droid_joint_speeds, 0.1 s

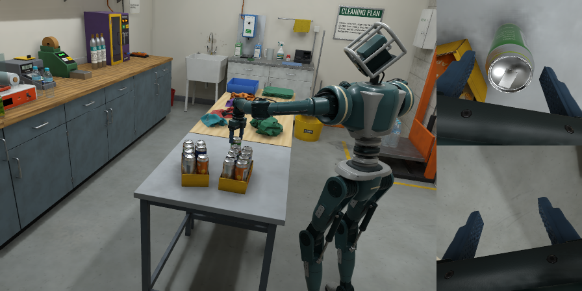R joints 94 57 -99 113 -90 85 -73, 417 -243 1033, 0 0 -100, 78 62 0, 68. L joints 73 68 -84 83 -95 79 40, 471 449 958, 0 -1 -100, 42 -91 1, 80. Torso joints 486. Base. Camera -1067 1372 1659, 82 -43 -39, -44 -90 7

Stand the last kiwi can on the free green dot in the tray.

[0.00, 0.00, 0.00, 0.00, 0.00, 0.00, 0.00, 0.38, -0.06, -0.03, -0.03, -0.01, -0.05, -0.09, 0.02, 0.27, 0.000, 0.000, 0.000, 0.00]
